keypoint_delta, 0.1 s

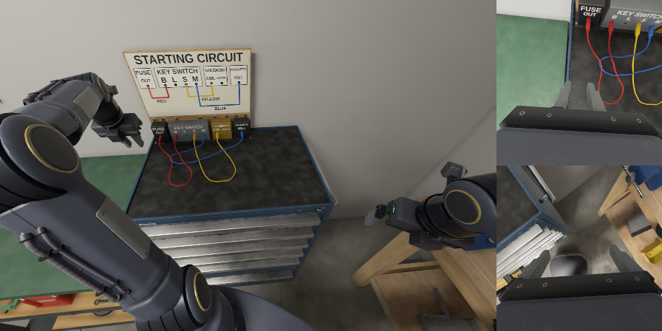R 332 412 208, 15 94 31, 91 0 -42, 110. L -372 409 511, -3 94 34, 100 0 9, 28. Base. Head 25 45. Camera 560, 0 71 71, 100 0 0

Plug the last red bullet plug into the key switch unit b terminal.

done
